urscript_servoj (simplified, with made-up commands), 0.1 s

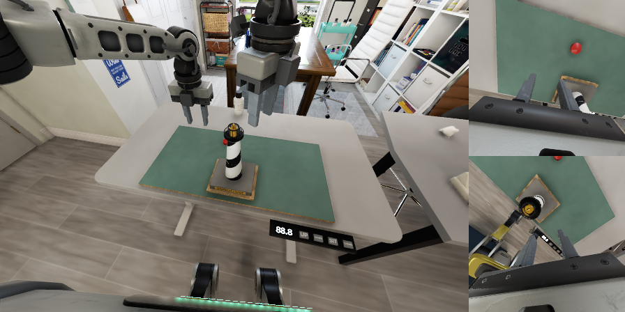R joints 119 20 -100 96 -63 87 21, 402 -31 280, 1 0 -100, 80 -61 1, 43. L joints 107 26 -116 75 -70 78 37, 534 155 160, 0 0 -100, -10 -99 0, 43. Torso joints 334. Base. Head 4 49. Camera 118 5 470, 65 4 -75, 7 -100 0
right: servoj([2.0813, 0.3412, -1.7451, 1.6780, -1.1019, 1.5253, 0.3647])
right: rq_move(156)
left: servoj([1.8640, 0.4470, -2.0169, 1.3044, -1.2249, 1.3532, 0.6544])
left: rq_move(154)
set_torso([0.334])
set_base([0.000, 0.000, 0.0000])
set_head([0.0685, 0.8551])

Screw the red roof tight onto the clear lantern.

right: servoj([2.0988, 0.5043, -1.7459, 1.8003, -1.1099, 1.5540, 0.3318])
left: servoj([1.7990, 0.3236, -2.0205, 1.1560, -1.2136, 1.3277, 0.8022])
left: rq_move(145)
set_head([0.0692, 0.8534])
